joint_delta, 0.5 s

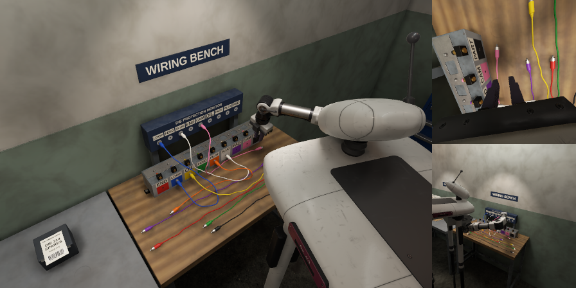R joints 58 105 -89 106 -83 82 114, 760 -39 1003, 17 -2 -99, -90 -41 -14, 21. Torso joints 657. Base. Camera -212 439 1872, 73 -19 -65, -26 -97 -1

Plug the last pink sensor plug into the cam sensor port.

R458440420422421449605500 B500500500
